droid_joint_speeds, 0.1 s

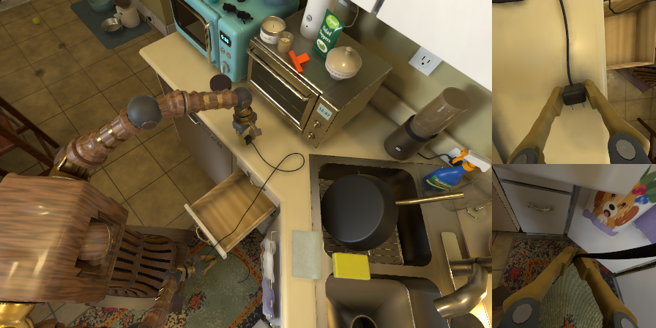R joints 56 7 50 71 -26 47 -54, 451 32 493, 72 43 -54, 52 -86 2, 2. L joints 130 14 -23 57 21 -68 -70, 567 445 941, 16 -13 -98, -62 -78 1, 32. Torso joints 264. Camera 553 -80 1803, 2 44 -90, 100 7 5

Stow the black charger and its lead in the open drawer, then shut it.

[0.40, 0.31, -0.12, 0.95, -0.11, 0.64, -0.51, 1.00, 0.48, -0.36, 0.02, 0.72, 0.04, 0.19, 0.11, 0.77, 0.000]
